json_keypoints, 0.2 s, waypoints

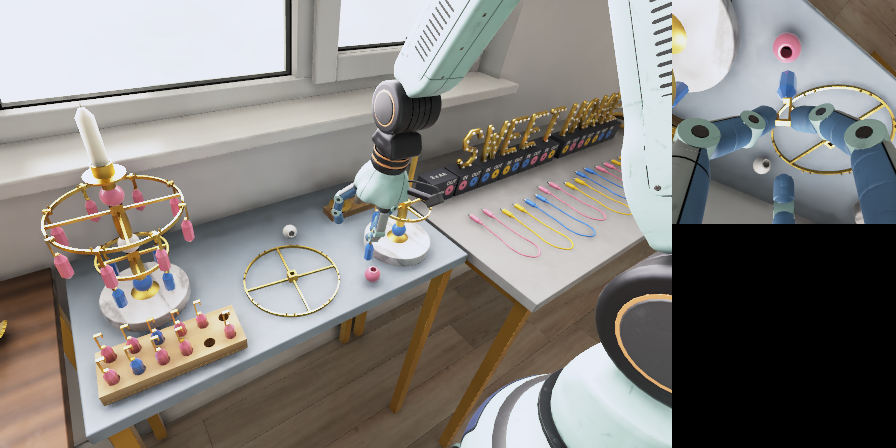R 396 -17 129, 13 1 -99, -9 100 -1, 42, tips 0 -14 147, 12 6 147, -52 30 146. Base. Camera -16 363 574, 63 -46 -62, -54 -84 7
{"arm": {"points": [380.7, -17.6, 247.9, 398.9, -47.8, 129.1, 393.3, 13.9, 128.7], "thumb": [0.0, -13.9, 147.0], "index": [11.6, 6.4, 146.6], "middle": [-51.8, 29.8, 146.3]}, "base": [0.0, 0.0, 0.000]}

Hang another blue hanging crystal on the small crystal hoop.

{"arm": {"points": [375.1, -66.8, 249.9, 397.2, -93.8, 131.3, 383.7, -36.2, 130.5], "thumb": [0.0, -12.0, 146.6], "index": [9.5, 3.2, 145.0], "middle": [-52.0, 30.0, 146.3]}}
